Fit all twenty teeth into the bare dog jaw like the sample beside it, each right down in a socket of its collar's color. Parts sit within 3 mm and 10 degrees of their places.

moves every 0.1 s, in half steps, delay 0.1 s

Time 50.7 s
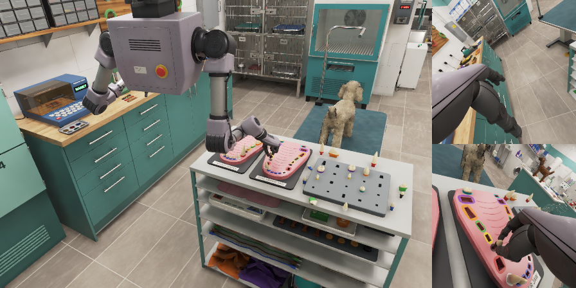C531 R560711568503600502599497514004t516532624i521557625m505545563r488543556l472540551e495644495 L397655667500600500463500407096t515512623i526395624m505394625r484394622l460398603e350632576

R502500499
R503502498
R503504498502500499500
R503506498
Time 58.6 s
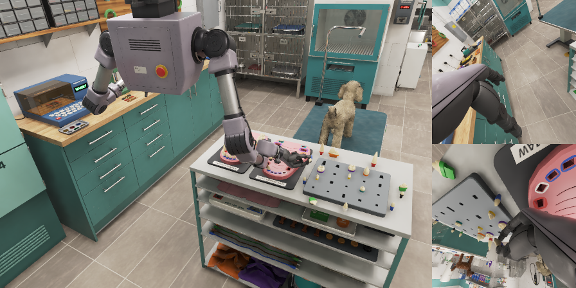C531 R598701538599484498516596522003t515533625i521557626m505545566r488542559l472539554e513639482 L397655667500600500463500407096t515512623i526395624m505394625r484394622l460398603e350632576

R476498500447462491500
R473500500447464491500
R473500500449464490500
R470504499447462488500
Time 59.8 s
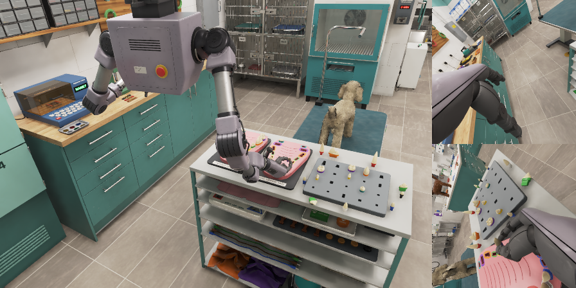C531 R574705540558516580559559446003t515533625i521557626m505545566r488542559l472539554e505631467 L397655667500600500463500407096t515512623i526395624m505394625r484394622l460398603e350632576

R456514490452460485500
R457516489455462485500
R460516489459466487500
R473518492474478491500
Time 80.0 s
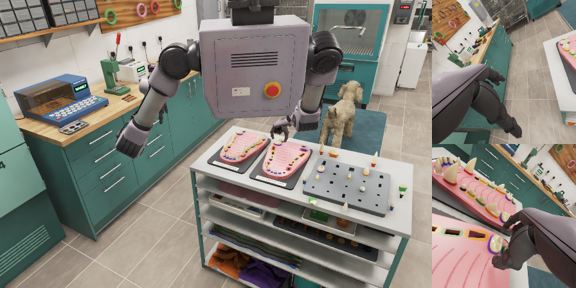C531 R579710605501600501425500566035t515512624i524581625m505544574r489540565l473537559e584638517 L427655579500600500500500400096t515512623i526395624m505394625r484394622l460398603e417632477

R564494403498498501500
R570502394
R573500392
R571500393
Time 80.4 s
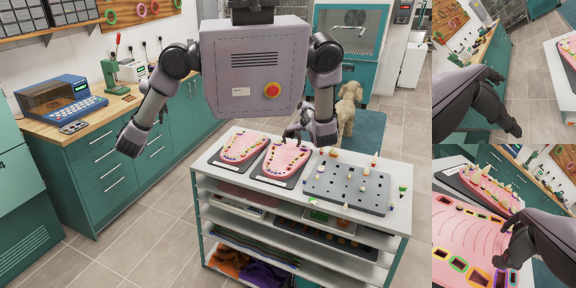C531 R593708584501600501425500566035t515512624i524581626m505543574r489540566l473537560e595643496 L427655579500600500500500400096t515512623i526395624m505394625r484394622l460398603e416632477

R571502393498500501500
R571502393497498502500
R573502392
R567506401
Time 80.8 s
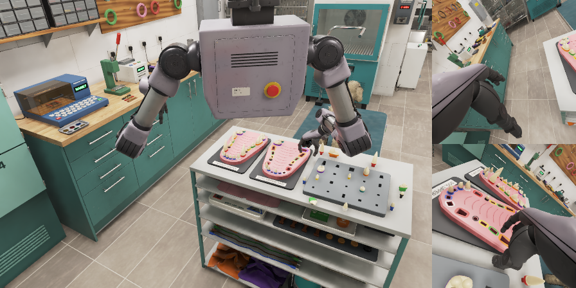C531 R608708561500600500424500565035t515512624i524581626m505543574r489540566l473537560e614639473 L427655579500600500500500400096t515512623i526395624m505394625r484394622l460398603e416632477

R554512417
R533520450
R515526477
R502518496
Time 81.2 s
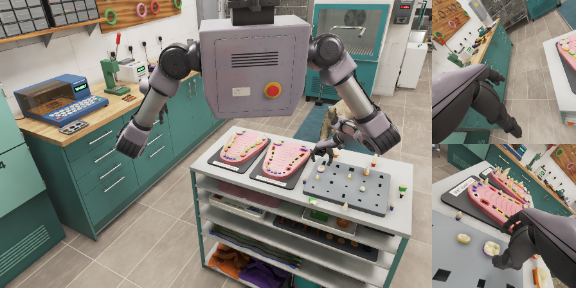C531 R618712546500600500424500565035t515512624i524581626m505543574r489540566l473537560e628628460 L427655579500600500500500400096t515512623i526395624m505394625r484394622l460398603e417632477

hold
R500500500
hold
R500500500
hold
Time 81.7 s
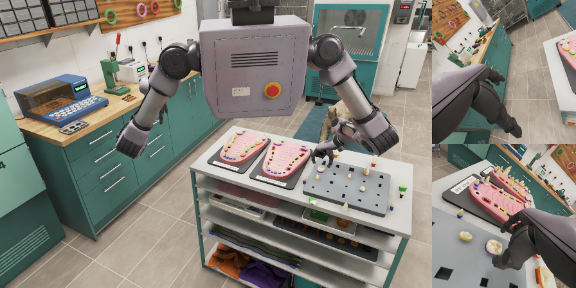C531 R618713545500600500424500565035t515512624i524581626m505543574r489540566l473537560e628629460 L427655579500600500500500400096t515512623i526395624m505394625r484394622l460398603e417632477

hold
R500510500t500503500i500497500
R500520500503498500500t500504500i500495500
R500526500t500504500
R502528499t500504500i500495500
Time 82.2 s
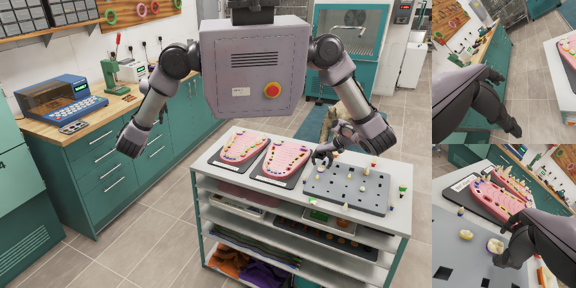C531 R618716546499600501424499565030t515515624i523577626m505543574r489540566l473537560e626630461 L427655579500600500500500400096t515512623i526395624m505394625r484394622l460398603e417632477

R500524500502500499500i500495500
R501514502t500503500i500495500
Rt500503500i500495500
R502502499t500504500i500495500
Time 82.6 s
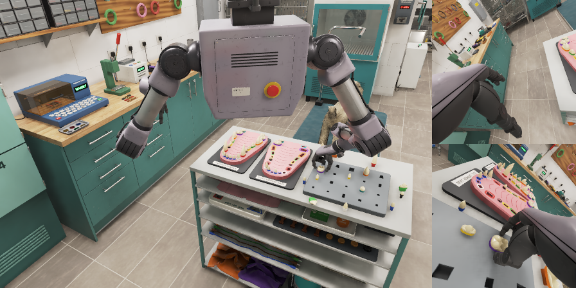C531 R619720546500600502424499564023t515519624i523571626m505543574r489540566l473537560e624632463 L427655579500600500500500400096t515512623i526395624m505394625r484394622l460398603e417632477

Ri500495500
Rt500504500i500495500
Rt500504500i500499500
R500498500t500502500i500497499
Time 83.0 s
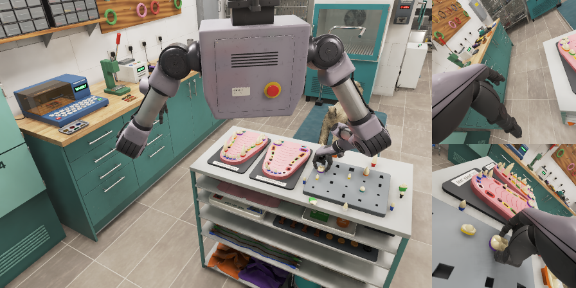C531 R619720546500600502424499564018t515522624i522567626m505543574r489540566l473537560e624632463 L427655579500600500500500400096t515512623i526395624m505394625r484394622l460398603e417632477

R500484500t500508498i499490497m500500498r500500498l500500498
R500468500t501514497i499484495m500500497r500500497
R501454502t502516496i499483495m500500497r500500497l500500497
R499448506500506500500t503517496m500500497r500500497
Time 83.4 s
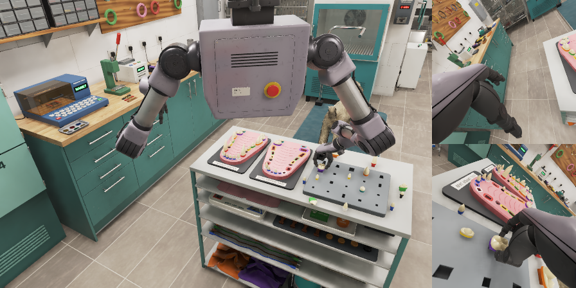C531 R619716546500600502424499564016t514523624i522565625m505543572r489540564l473537558e626631461 L427655579500600500500500400096t515512623i526395624m505394625r484394622l460398603e417632477

R496462518500520500500i499484495m500500497r500500497l500500498
R493486532500536503500m500500497r500500497l500500498
R486498546500550503500i499483494m500500497r500500497l500500498
R485498555500558500500
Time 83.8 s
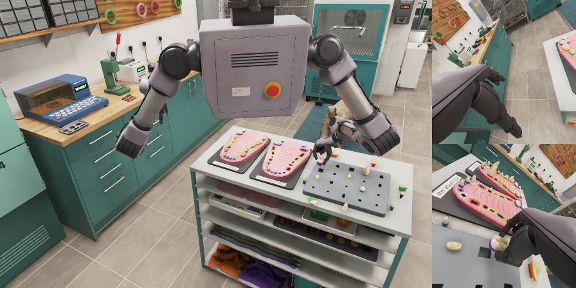C531 R618709551499600501438499578016t514523624i522565625m505543568r489540560l473537555e627629459 L427655579500600500500500400096t515512623i526395624m505394625r484394622l460398603e417632477

R486500556500562500500m500500497r500501497l500501498
R487500558502566499500
R487500558500566497500
R486500559500564500500m500501498r500501499l500501498
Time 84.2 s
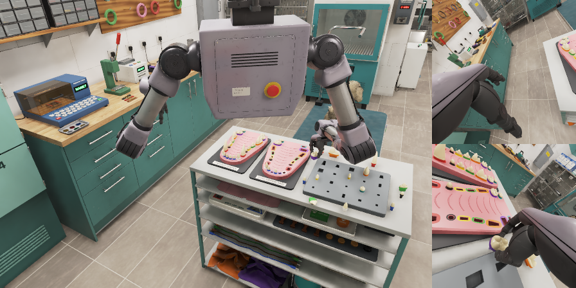C531 R615709563499600501480499598016t514523624i522565625m505543565r488541557l473538553e612638461 L427655579500600500500500400096t515512623i526395624m505394625r484394622l460398603e417632477

R487500561500564500500
R487500558499564498500
R486502556499564498500
R485502558502564499500t504517496r500501500l500501500
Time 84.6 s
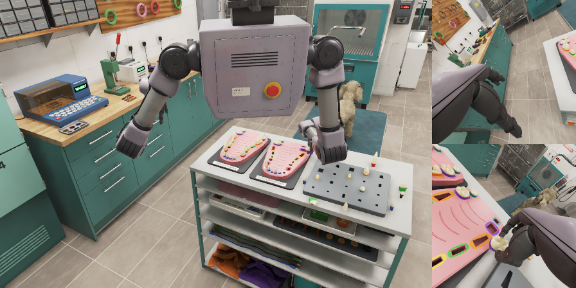C531 R612709575499600501528500596016t514523624i522565625m505544563r488542556l472539551e594645471 L427655579500600500500500400096t515512623i526395624m505394625r484394622l460398603e417632477

R487500554502560499500
R488502548499554498500
R493508535499536498500
R494512519500518500500
